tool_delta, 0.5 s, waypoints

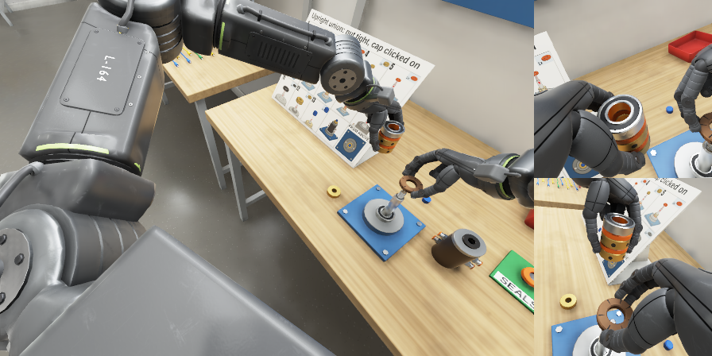R 284 364 258, -42 91 6, 14 0 99, 36, tips 13 14 105, 20 63 105, 5 63 105, -8 36 47, -18 35 43. L 248 346 353, 24 91 -35, -83 0 -56, 35, tips 12 -15 104, 20 -62 105, 4 -62 105, -9 -36 47, -18 -35 43. Base. Camera 528, 0 80 60, 100 0 0

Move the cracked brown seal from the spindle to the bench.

R468503479500500500485t499509499i500496500m500494499r500500500l501499501 L500500499500500500485t502479495i499510498m500510497r500500500l500500500 B500500500
